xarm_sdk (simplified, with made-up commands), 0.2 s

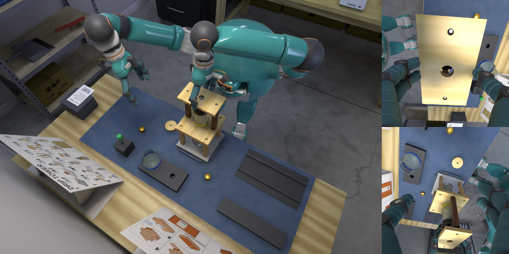R 490 -247 342, -6 25 -97, -97 -23 0, 100, tips 0 -59 145, 12 58 147, -12 58 147. L 435 -39 330, 1 0 -100, 99 -16 1, 77, tips 0 50 146, 12 -44 147, -12 -44 147. Base. Camera 913 129 943, -48 -22 -85, -37 93 -3
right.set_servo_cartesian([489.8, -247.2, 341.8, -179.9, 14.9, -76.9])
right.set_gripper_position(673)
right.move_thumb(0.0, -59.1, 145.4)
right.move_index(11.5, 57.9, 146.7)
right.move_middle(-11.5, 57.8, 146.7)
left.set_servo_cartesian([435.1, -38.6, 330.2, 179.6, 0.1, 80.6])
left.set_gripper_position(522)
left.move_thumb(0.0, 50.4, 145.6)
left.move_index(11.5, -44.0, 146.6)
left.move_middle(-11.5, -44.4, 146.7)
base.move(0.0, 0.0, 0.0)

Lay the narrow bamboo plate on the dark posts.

right.set_servo_cartesian([489.8, -247.1, 341.8, -179.9, 14.9, -76.9])
right.set_gripper_position(676)
right.move_thumb(0.0, -59.2, 145.1)
right.move_index(11.5, 58.3, 146.6)
right.move_middle(-11.5, 58.2, 146.6)
left.set_servo_cartesian([435.0, -37.6, 323.2, 179.6, 0.2, 80.6])
left.set_gripper_position(423)
left.move_thumb(0.0, 26.9, 143.6)
left.move_index(11.5, -26.1, 144.6)
left.move_middle(-11.5, -27.4, 144.7)
base.move(-0.1, 0.2, 0.0)
